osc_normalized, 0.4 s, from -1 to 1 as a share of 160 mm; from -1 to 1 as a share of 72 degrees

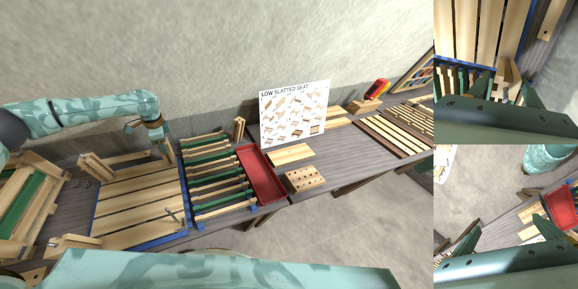R 314 -513 1148, 0 0 -100, 0 100 0, 110. L 496 247 963, 0 0 -100, 94 35 0, 66. Base. Camera 122 4 1434, 64 3 -77, 5 -100 0

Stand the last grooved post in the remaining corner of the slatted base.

[0.231, 0.053, -0.062, 0.001, 0.000, 0.033, -0.27, -0.014, 0.017, 0.222, -0.001, 0.001, -0.021, -0.20, 0.000, 0.000, 0.000]
